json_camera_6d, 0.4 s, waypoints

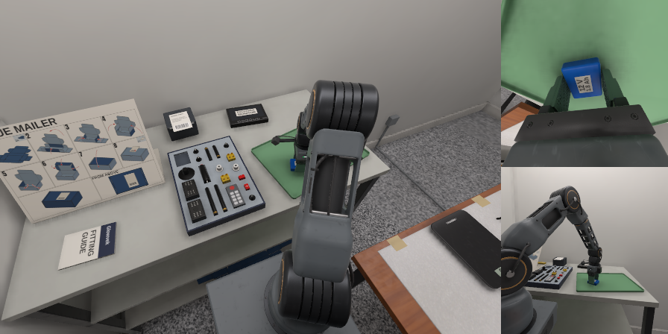R 186 -16 851, 0 64 77, 4 -77 64, 54. Base. Head -21 50. Camera 672, 0 -64 -77
{"arm": {"position": [0.186, -0.016, 0.851], "rotation": [-0.999, -0.033, 0.027, 0.043, -0.771, 0.635], "gripper": 0.054}, "base": [0.000, 0.000, 0.000], "head": [-0.372, 0.878]}

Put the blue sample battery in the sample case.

{"arm": {"position": [0.186, -0.017, 0.849], "rotation": [-0.999, -0.033, 0.027, 0.043, -0.771, 0.635], "gripper": 0.041}, "base": [0.000, 0.000, 0.000], "head": [-0.371, 0.877]}
